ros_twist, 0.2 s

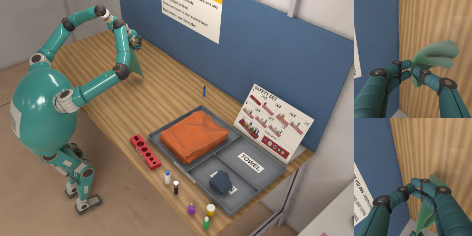R 613 -82 402, 56 11 -82, -83 3 -56, 0, tips 0 -5 145, 12 4 146, -12 4 146. L 614 103 405, 56 -9 -82, -83 -3 -56, 0, tips 0 7 142, 12 -10 146, -12 -11 146. Base. Camera -298 -1716 1488, 44 59 -68, 80 -60 -1

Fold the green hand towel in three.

right_twist: {linear: {x: 0.000, y: 0.000, z: 0.000}, angular: {x: 0.00, y: 0.00, z: 0.00}}
right_gripper: {position: 0.000}
right_thumb: {thumb_x: 0.000, thumb_y: 0.000, thumb_z: 0.000}
right_index: {index_x: 0.000, index_y: 0.000, index_z: 0.000}
right_middle: {middle_x: 0.000, middle_y: 0.000, middle_z: 0.000}
left_twist: {linear: {x: 0.000, y: 0.000, z: 0.000}, angular: {x: 0.00, y: 0.00, z: 0.00}}
left_gripper: {position: 0.000}
left_thumb: {thumb_x: 0.000, thumb_y: 0.000, thumb_z: 0.000}
left_index: {index_x: 0.000, index_y: 0.000, index_z: 0.000}
left_middle: {middle_x: 0.000, middle_y: 0.000, middle_z: 0.000}
cmd_vel: {linear: {x: 0.000, y: 0.000}, angular: {z: 0.00}}
